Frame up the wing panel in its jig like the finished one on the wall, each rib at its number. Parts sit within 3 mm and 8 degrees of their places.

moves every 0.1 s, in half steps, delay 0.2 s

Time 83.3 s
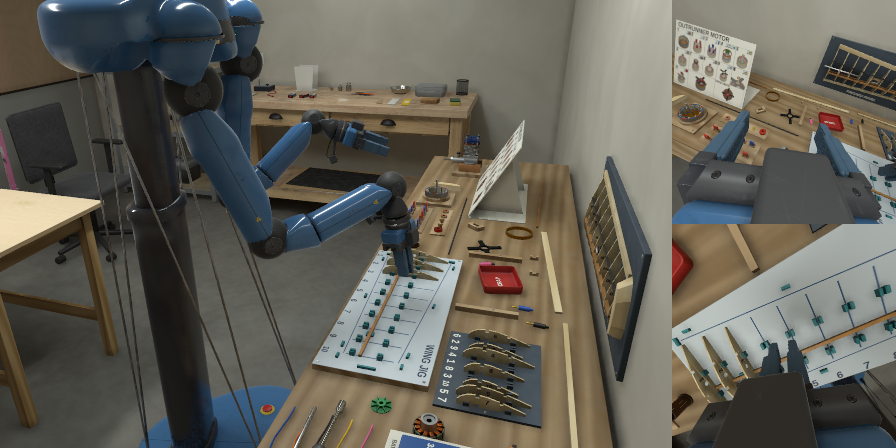C523 R542674552517598495440506420014e460635530 L538617649594534495494500400094e424640619

R499490396504534508500
R502494398504534508500
R504498402504530506500
R503498424504524506500
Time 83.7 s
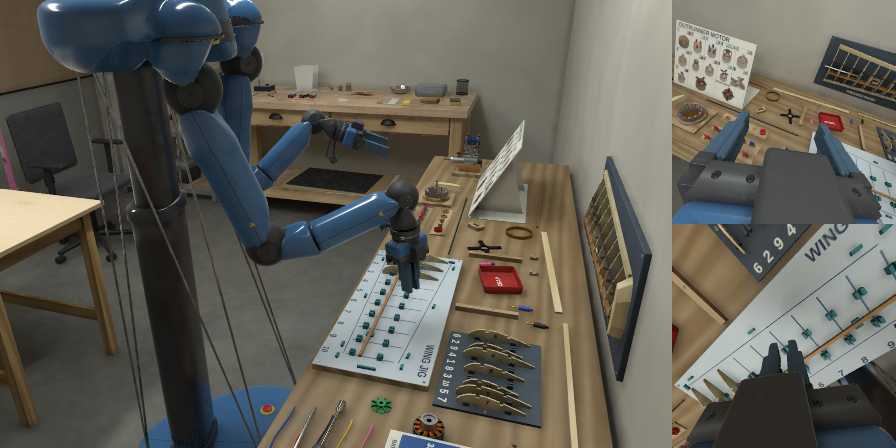C523 R542672529510599497421506439014e460636523 L538617649594534495494500400094e424640619

R501498450502518504500
R500500474
hold
hold
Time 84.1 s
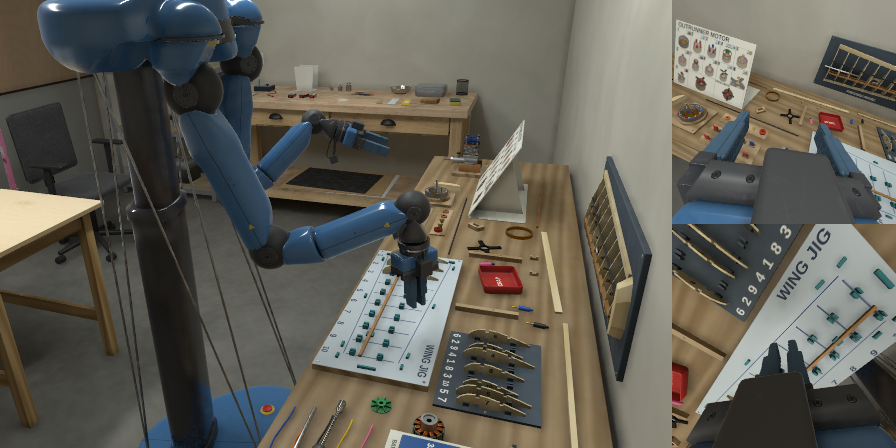C523 R543672513506600499412505454014e462635517 L538617649594534495494500400094e424640619

hold
hold
hold
B500498495
B499494482
